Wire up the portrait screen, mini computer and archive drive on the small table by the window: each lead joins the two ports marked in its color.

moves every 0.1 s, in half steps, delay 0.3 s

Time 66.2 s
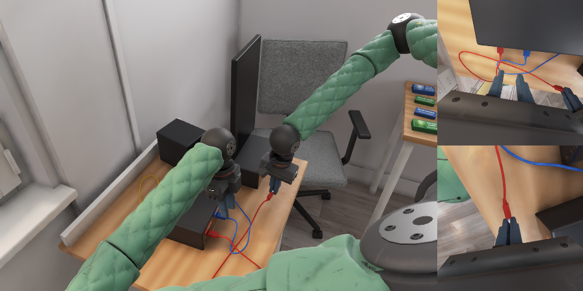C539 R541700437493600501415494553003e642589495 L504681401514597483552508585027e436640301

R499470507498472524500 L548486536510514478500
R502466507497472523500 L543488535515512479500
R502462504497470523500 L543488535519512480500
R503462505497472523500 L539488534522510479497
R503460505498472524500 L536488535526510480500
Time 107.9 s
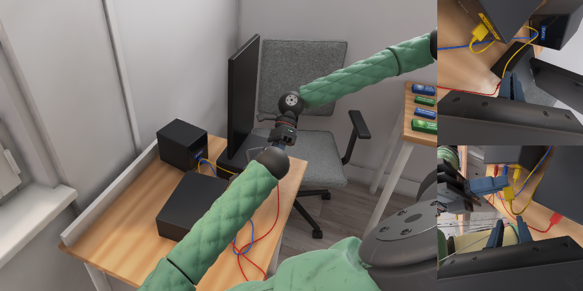C539 R539678444468563429476567570028e673595491 L521680440478571566482430569003e455664307

hold
L500498497
hold
hold
hold
R499496494 L498496496
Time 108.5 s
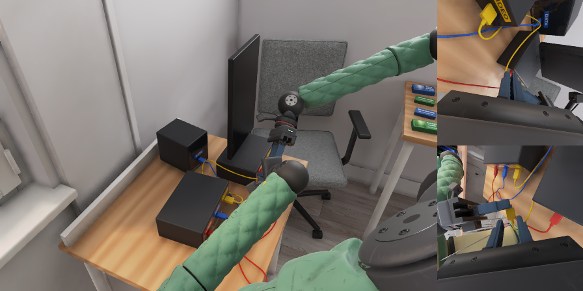C539 R539678444468563429476567570028e673595491 L529683438476567570490426567003e460668307

L497498495
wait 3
R496504492
R492510488e477512502
R490514484499500502500e475512503
R489518478
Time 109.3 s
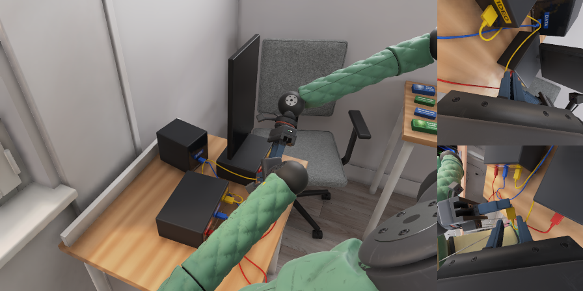C539 R539678443468563429476567570028e673595491 L529683438476567570490426567003e460668307

R490516477
R491514480
R494508485
R496504489
hold
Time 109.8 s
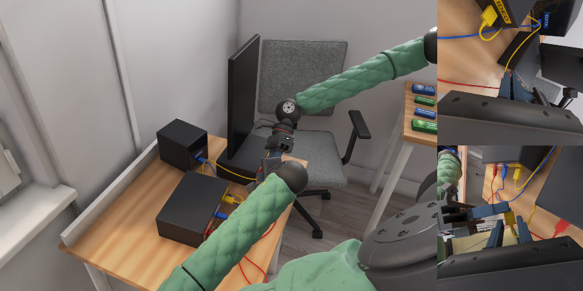C539 R536683439467562429476567570028e669597492 L529683438476567570490426567003e460668307

hold
R501498498500500500472
hold
R500496497
hold
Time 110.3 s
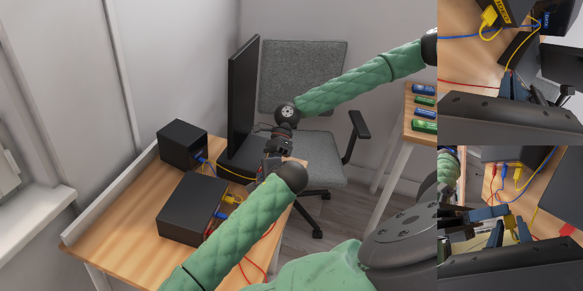C539 R535685437467562429476567570028e668599492 L529683438476567570490426567003e460668307

hold
hold
L500498497502500501521
hold
hold
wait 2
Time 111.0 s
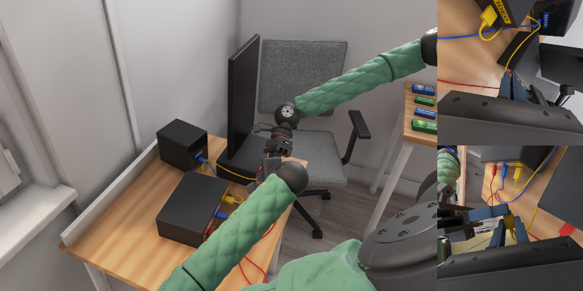C539 R535685437467562429476567570020e668599492 L529683437475567570490426566004e460668307

hold
R500498497 L502492494
L504486485
L507474472
L513462459
R504500498506502499500 L518450450
R511506499513508497500 L518444443
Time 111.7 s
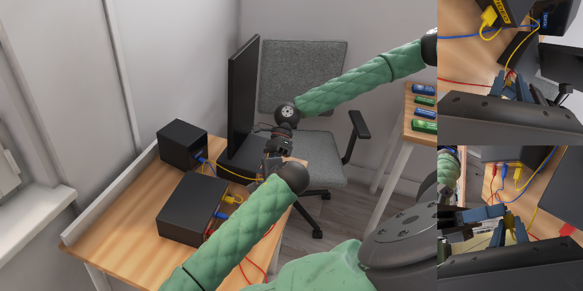C539 R535685437467562429476567570020e668599492 L529682436475567571490426566024e460668306

R520512498519514495500 L515456453
R525518497523518493500 L509478476
R530520501528520494500e505454507
R533518504527522496500e502446507 L498500499
R531512515525522495500
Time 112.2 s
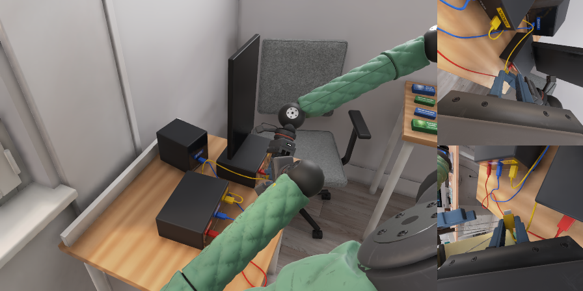C539 R538686437464568436481562576020e670595492 L533670424475566571490426566024e458668303

R529506531526522493500e509464502
R525502546526524493500e527492496
R524500556525524492500e529506493
R523498560525524492500
R521498563526524493500
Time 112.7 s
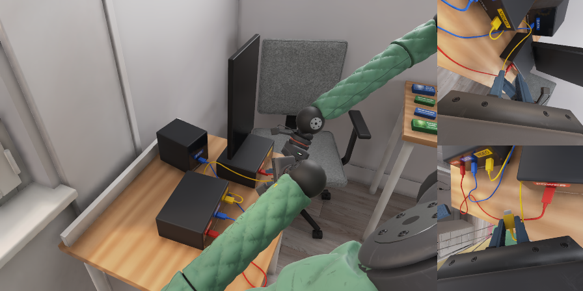C539 R546691442458583463501541591020e673581493 L533670423475567570490426566024e458668303

R520498565525524495500
R521496563525524495500
R521496560525524497500
R520496558524524499500e517508495
R516494547520518501500
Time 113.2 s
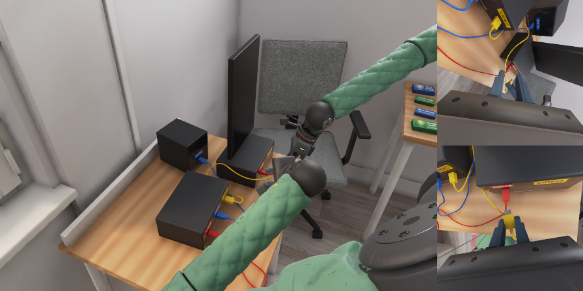C539 R552692459458591493525519595020e683582491 L534670423475567570490426566024e458668303

R510496529513512500500
R506498515507508501500
hold
R501496498501500498500
hold
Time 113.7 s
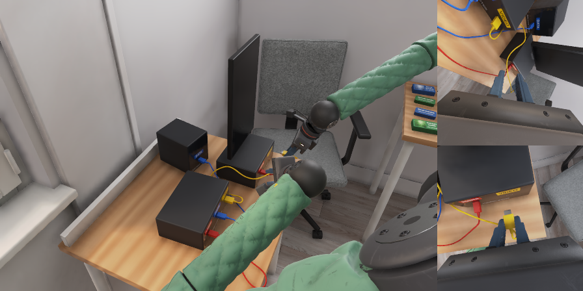C539 R557691473460590518542501591020e688584489 L534670423475567570490426566024e458668303

hold
hold
R497504497
R493510499
R487518503
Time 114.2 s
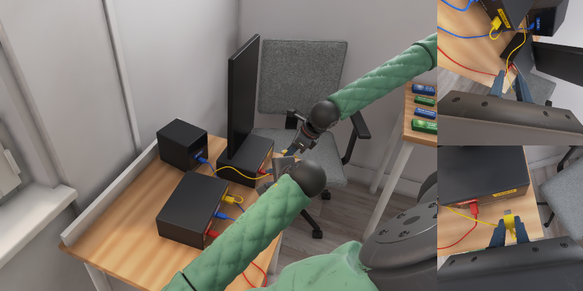C539 R557691474461590519544500590020e688585489 L534670423475567570490426566024e458668303

R482526506499500502500
R478532508
R477532507498500499500e458514510
R477520507e461508510
R479506506500500500500e468502508
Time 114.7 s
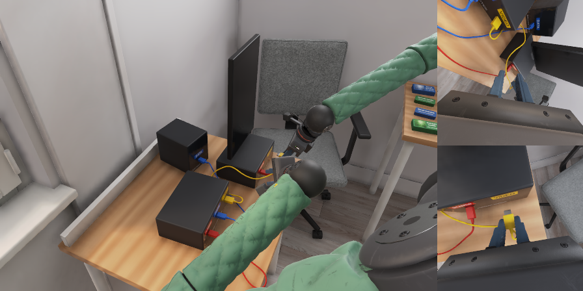C539 R554697476460590519544500590020e685587490 L534670423475567570490426566024e458668303

R489500504
R494496501
R494496501
R492496501
R489498501
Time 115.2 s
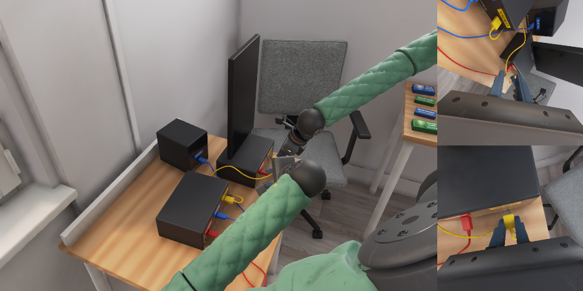C539 R549701478461590518544501590020e678589491 L534670423475567570490426566024e458668303

R487498503502500501500
R483498505
R483498505500498503500
R482498506
R481498505
